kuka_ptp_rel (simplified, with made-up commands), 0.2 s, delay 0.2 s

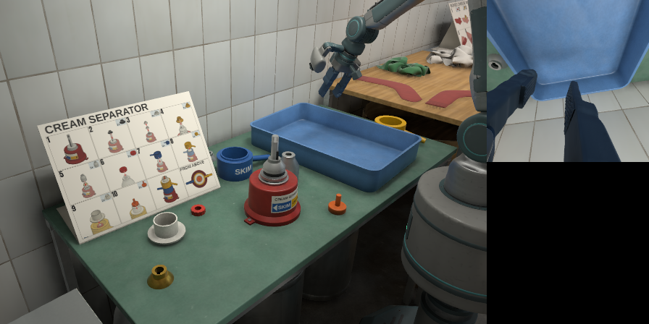R joints 21 13 115 16 27 1, 562 -169 192, 44 -3 -90, 52 83 22, 46. Torso joints 103. Base. Camera 36 1102 637, 50 -73 -47, -83 -56 0

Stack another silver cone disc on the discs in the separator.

PTP_REL {A1 5.45, A2 4.30, A3 -3.25, A4 5.55, A5 1.36, A6 -11.41}
